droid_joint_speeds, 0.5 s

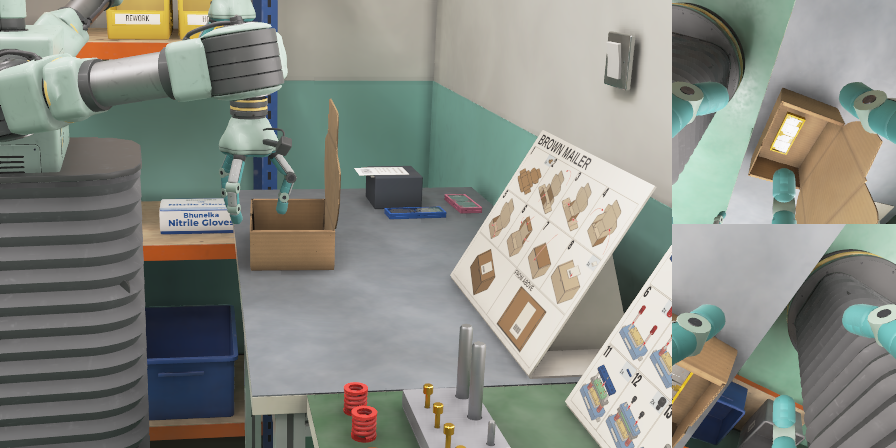R joints 104 34 -98 123 -112 100 57, 397 -120 900, 0 0 -100, -100 1 0, 86, tips 0 -51 147, 44 25 147, -44 26 147. L joints 141 56 -119 103 -103 122 45, 420 341 1079, 0 0 -100, 71 70 0, 81, tips 0 49 147, 42 -24 147, -42 -24 147. Torso joints 268. Base. Camera 214 -1596 1288, 21 94 -27, 98 -21 2

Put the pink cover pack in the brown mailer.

[0.00, -0.01, 0.00, 0.00, 0.00, 0.00, 0.00, 0.39, 0.000, 0.000, 0.000, 0.000, 0.000, 0.000, 0.000, 0.000, 0.000, 0.00, 0.01, 0.00, 0.00, 0.00, 0.00, -0.01, 0.43, 0.000, 0.000, 0.000, 0.000, 0.000, 0.000, 0.000, 0.000, 0.000, 0.000, -0.002, 0.059, -0.143]
